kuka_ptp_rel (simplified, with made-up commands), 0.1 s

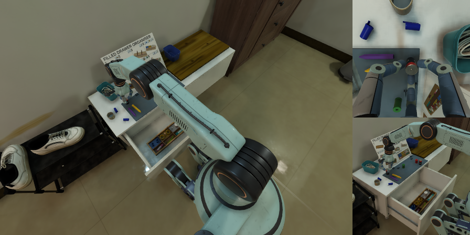R joints -2 63 46 7 54 28, 686 55 303, 6 11 -99, 87 -50 0, 30, tips 0 -22 146, 20 12 146, -20 11 146. Torso joints 2. Base. Camera 71 167 1048, 34 -32 -89, -68 -73 0

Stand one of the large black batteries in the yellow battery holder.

GRIP(21.9)
